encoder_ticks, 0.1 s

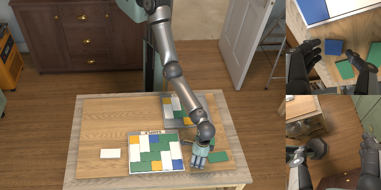R joints 78 120 -41 136 -70 47 172, 317 -374 1332, 40 45 -80, 74 -67 -1, 126, tips 0 -75 145, 23 74 147, 0 74 147, -23 74 147. L joints 10 38 75 54 -6 -92 -30, 208 824 891, 1 1 -100, -75 -66 -1, 58, tips 0 39 145, 23 -38 146, 0 -37 146, -23 -38 147. Torso joints 877. Base. Camera 768 1213 2063, -36 -56 -75, -84 54 0
2932,3419,1585,3594,1250,2582,4009,126,0,-75,145,23,74,147,0,74,147,-23,74,147,2161,2476,2900,2657,1978,1005,1703,58,0,39,145,23,-38,146,0,-37,146,-23,-38,147,877,0,0,2048

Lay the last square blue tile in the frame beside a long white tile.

2932,3419,1585,3594,1250,2582,4010,126,0,-75,145,23,74,147,0,74,147,-23,74,147,2161,2482,2898,2630,1978,1027,1702,58,0,38,145,23,-37,146,0,-37,146,-23,-37,146,877,0,0,2048
